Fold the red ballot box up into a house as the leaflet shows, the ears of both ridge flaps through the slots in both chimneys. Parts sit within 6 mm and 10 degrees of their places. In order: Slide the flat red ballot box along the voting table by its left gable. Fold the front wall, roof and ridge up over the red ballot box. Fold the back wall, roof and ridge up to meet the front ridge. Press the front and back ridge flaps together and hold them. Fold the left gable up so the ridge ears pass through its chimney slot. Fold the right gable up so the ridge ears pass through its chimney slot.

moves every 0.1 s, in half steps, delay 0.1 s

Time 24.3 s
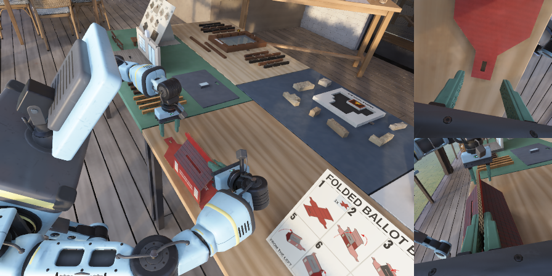C541 R515662406450533580585500553006e483646313 L474686472500600500415500447057e411638516

L498556496500498500500
L498556498
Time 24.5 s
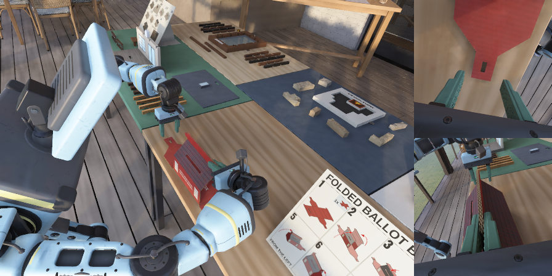C541 R515662406450533580585500553006e483646313 L474689472500600501415500447057e411639516

L500538500
L500522500
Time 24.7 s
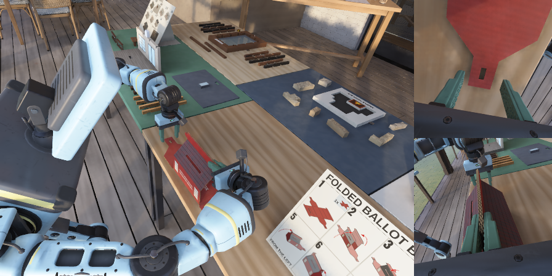C541 R515662406450533580585500553006e483646312 L473695471499600501416500446057e411642516

L500512500
L500504500
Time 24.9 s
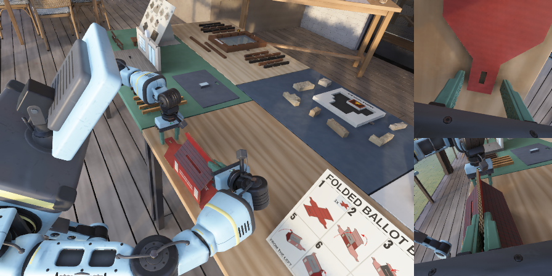C541 R515662406450533580585500553006e483646312 L473698471500600501416500446057e411643516

hold
hold
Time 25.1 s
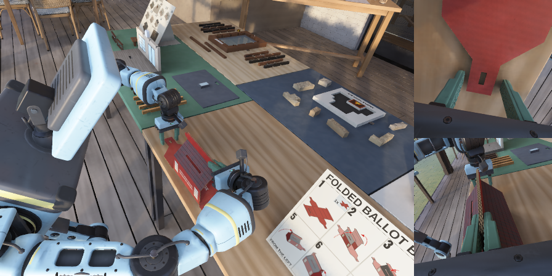C541 R515662406450533580585500553006e483646313 L473698471500600501416500446057e411643516

L500502500500500500472
hold
hold
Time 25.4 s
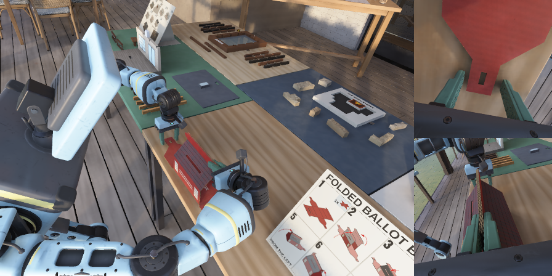C541 R515662406450533580585500553006e483646313 L473698471500600501416501446057e411643516

hold
hold
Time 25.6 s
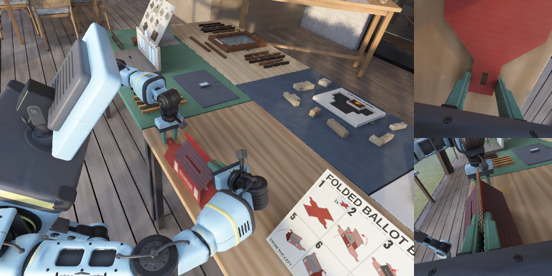C541 R515662405450533580585500553006e483646313 L474698471500600501416501446039e411643516

hold
L500496500
L500466498
L505432494498500500507
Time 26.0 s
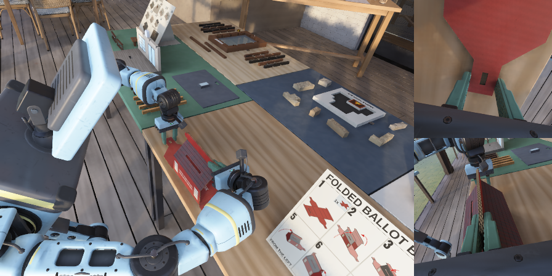C541 R515662405450533580585500553006e483646313 L473698471500600501416501446039e411643516

Re500502500 L512416483e515466491
L519412474e528460483
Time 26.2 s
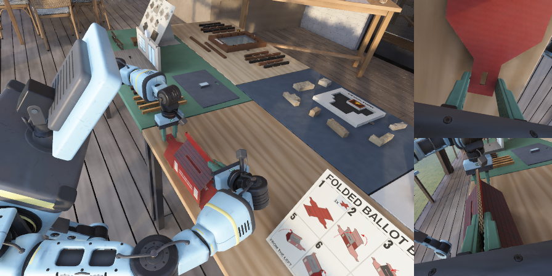C541 R515662406450533580585500553006e483646313 L474691471500600501416500446040e412641516

L526412462e543460474
L533416453e551460467
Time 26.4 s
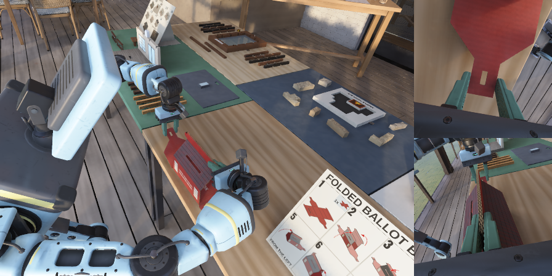C541 R515662406450533580585500553006e483647313 L475681468500600500416500446040e414636514

L542424442e560460457
L547434432e567462448
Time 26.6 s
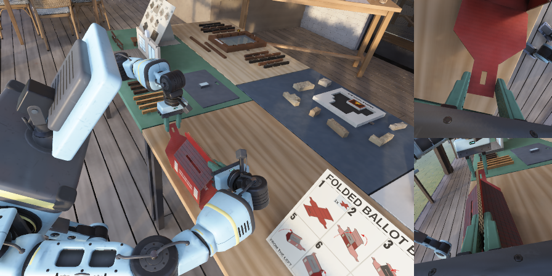C541 R515662406450533580585500553006e483647312 L479672463500600500416500446040e420632511

L549448424e568462440
L549462426500502500500
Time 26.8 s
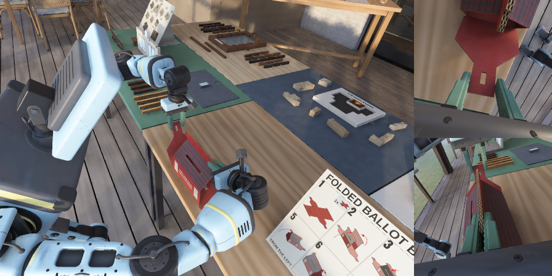C541 R515662406450534580585500553006e483647312 L483665456500600500416500446040e427628505

L531482453
L512496483
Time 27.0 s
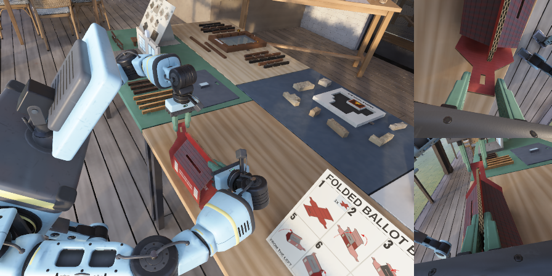C541 R515662406450534580585500553006e483647312 L489660448500600501416500446040e434624498

R500504500
hold
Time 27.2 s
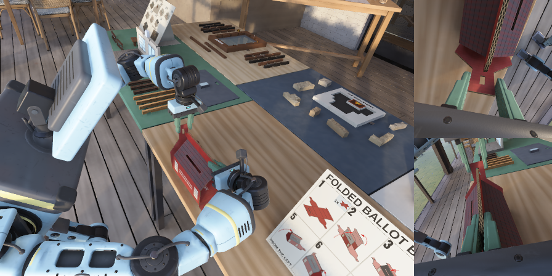C541 R515662406450534580585500553006e483647312 L490659445500600501416500446039e436623496

hold
L500500500
